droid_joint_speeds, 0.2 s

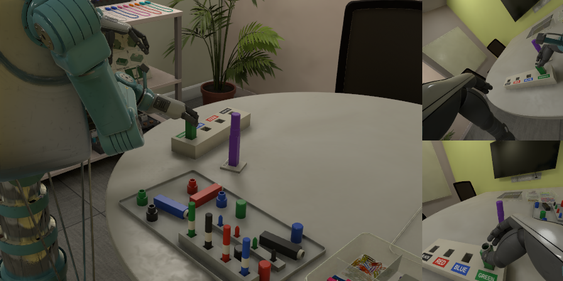R joints 27 -5 -60 80 -44 -95 150, 500 -20 113, 75 16 -64, 22 -98 1, 24, tips 15 27 124, 21 66 125, 4 67 125. L joints 37 71 -45 123 52 -38 23, 471 253 234, 23 -13 -96, -83 50 -26, 96, tips 15 12 123, 21 -106 124, 4 -106 125. Torso joints 352. Base. Camera -359 -1131 747, 58 68 -45, 77 -64 2

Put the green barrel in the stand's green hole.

[-0.09, 0.36, 0.06, 0.87, 0.15, -0.34, -0.60, 0.65, 0.000, -0.019, 0.000, 0.000, 0.018, 0.000, 0.000, 0.019, 0.000, 0.00, 0.00, 0.00, 0.01, -0.01, -0.01, 0.01, 0.00, 0.000, 0.000, 0.000, 0.000, 0.000, 0.000, 0.000, 0.000, 0.000, 0.000, 0.000, 0.000, 0.00]
